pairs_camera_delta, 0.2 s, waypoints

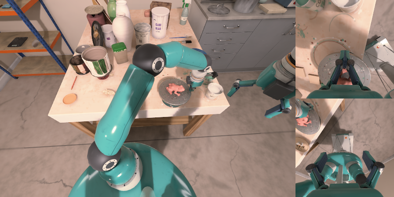R 303 16 360, 0 54 84, 75 56 -36, 96. L 265 -58 716, 13 40 91, 9 91 -41, 0. Camera 668, 0 -54 -84

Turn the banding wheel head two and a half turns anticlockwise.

R: position x=+0 y=+0 z=+0 | L: position x=-11 y=-37 z=+28 rotation rx=+0.5 ry=+0.0 rz=+0.0
